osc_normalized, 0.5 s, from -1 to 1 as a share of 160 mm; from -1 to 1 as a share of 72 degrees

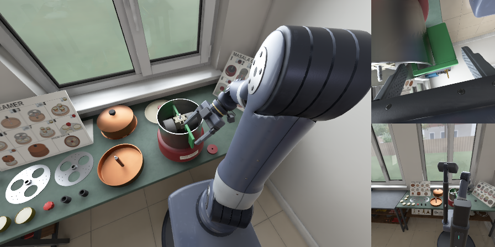R 326 29 235, -12 73 -67, -99 -16 0, 92. Base. Camera 13 135 719, 59 -15 -79, -24 -97 0

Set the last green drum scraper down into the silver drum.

[0.020, -0.145, 0.178, -0.036, 0.037, -0.041, 0.08, 0.000, 0.000, 0.000]
